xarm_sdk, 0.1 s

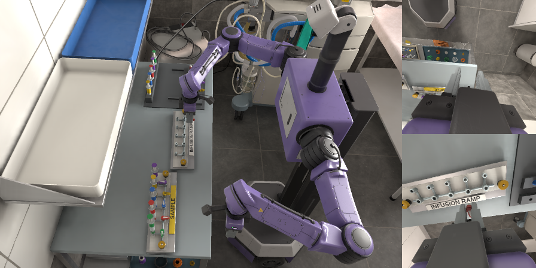R 505 -90 91, 0 0 -100, -1 -100 0, 14. L 359 440 162, 0 0 -100, 12 99 0, 38. Camera 496 864 1159, -3 -63 -78, -100 0 4
right.set_servo_cartesian([505.0, -90.0, 90.6, 179.8, 0.2, -0.3])
right.set_gripper_position(126)
left.set_servo_cartesian([359.4, 440.0, 162.0, 180.0, 0.3, 173.0])
left.set_gripper_position(346)

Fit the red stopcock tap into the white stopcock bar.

right.set_servo_cartesian([520.1, -28.7, 90.4, 180.1, -0.2, 0.0])
right.set_gripper_position(104)
left.set_servo_cartesian([359.5, 440.0, 162.1, 180.0, 0.3, 173.0])
